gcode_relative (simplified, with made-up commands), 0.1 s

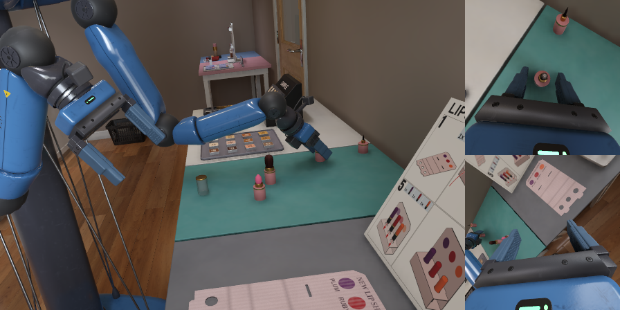R 537 -21 246, 51 35 -79, 15 -94 -31, 94. L 513 598 31, 28 60 -75, 91 -42 1, 56. Base. Camera 1041 -316 447, -65 67 -36, 74 66 -11

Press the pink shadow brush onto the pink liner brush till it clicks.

T2 G91 G1 X0.2 Y1.3 Z-2.4
